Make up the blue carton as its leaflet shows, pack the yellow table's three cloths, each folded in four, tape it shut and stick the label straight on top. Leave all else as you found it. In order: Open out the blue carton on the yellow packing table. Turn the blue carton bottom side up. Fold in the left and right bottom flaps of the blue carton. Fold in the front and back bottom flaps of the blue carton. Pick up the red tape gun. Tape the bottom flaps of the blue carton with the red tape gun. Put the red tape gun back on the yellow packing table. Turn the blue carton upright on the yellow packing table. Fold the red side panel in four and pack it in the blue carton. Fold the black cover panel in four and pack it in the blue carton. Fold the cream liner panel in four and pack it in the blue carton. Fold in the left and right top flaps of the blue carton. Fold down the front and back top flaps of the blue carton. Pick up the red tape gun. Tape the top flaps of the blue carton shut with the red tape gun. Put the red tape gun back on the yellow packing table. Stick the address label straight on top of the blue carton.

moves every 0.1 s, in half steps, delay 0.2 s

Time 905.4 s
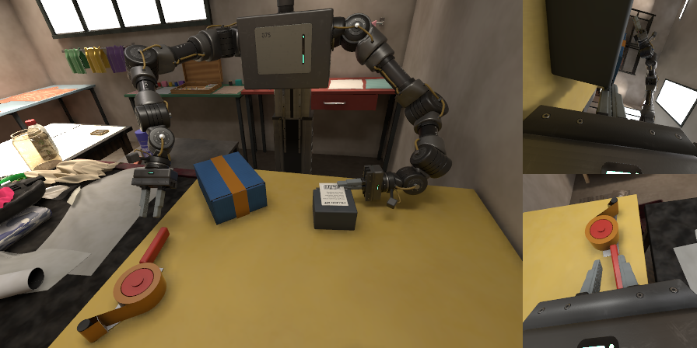C533 R415609373490567427401500513030e398528472 L553623412401509512491400501000e639582458

L500498510
L501498513
L500498503500500500500
L500500493
hold
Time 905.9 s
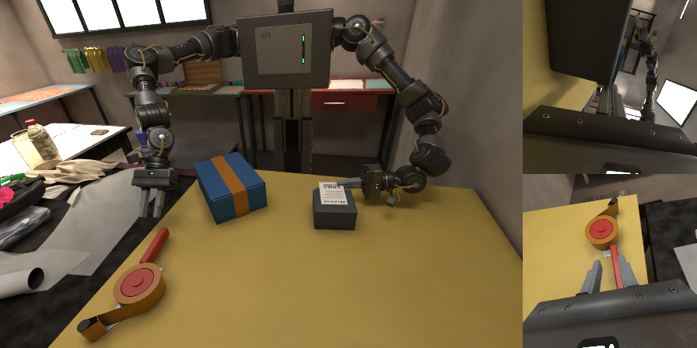C533 R415609373490567427401500513030e398528472 L553622413401509512491400501000e640582459

hold
hold
hold
L500500503
L501500506
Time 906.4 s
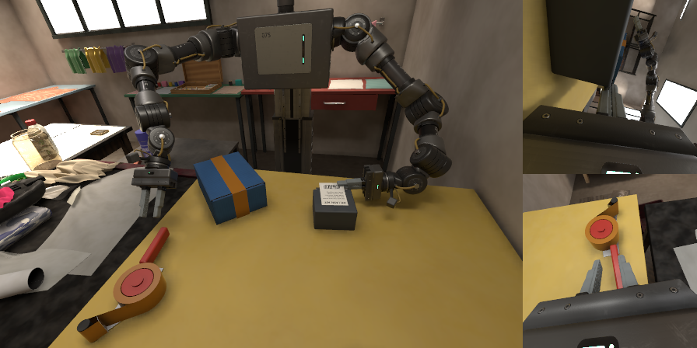C533 R415609373490567427401500513030e398528472 L553623412401509512491400501000e639582458

hold
L501500506
hold
hold
L501500508
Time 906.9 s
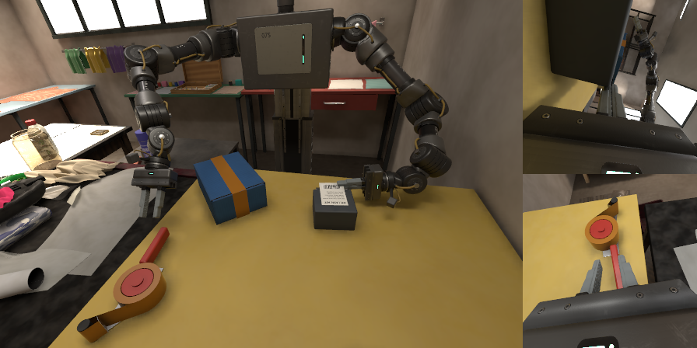C533 R415609373490567427401500513030e398528472 L553623413401509512491400501000e639582459

hold
L502500504
hold
hold
hold
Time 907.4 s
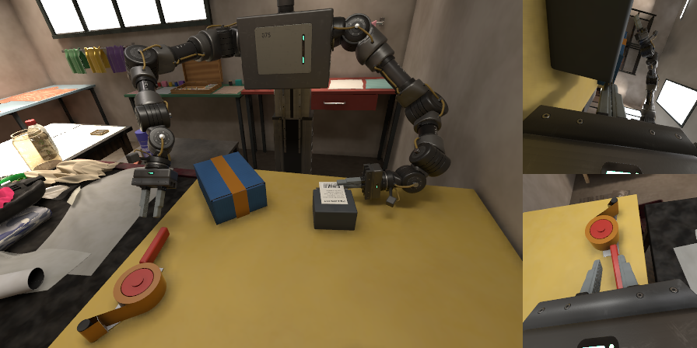C533 R415609373490567427401500513030e398528472 L553623414401509512491400501000e640582460

hold
L500498503
L501498506
hold
L501500506
L500500503
hold
